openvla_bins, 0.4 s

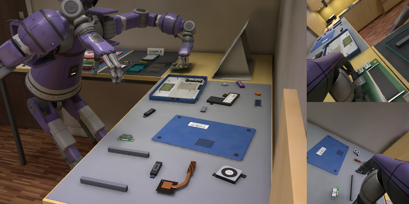R -147 -85 963, 5 92 39, 78 21 -59, 96, tips 15 -12 123, 21 106 124, 4 106 125, -13 107 122. L 163 -189 1669, 6 92 39, 33 -39 86, 7, tips 19 -31 107, 18 -61 108, 6 -44 67, -10 -40 59. Base. Camera 514, -5 -92 -39

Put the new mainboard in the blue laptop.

128 128 128 128 128 128 255 128 128 128 128 128 128 128 128 128 128 128 128 127 120 125 128 128 128 0 128 127 127 128 128 128 128 127 125 128 127 127 128 128 128
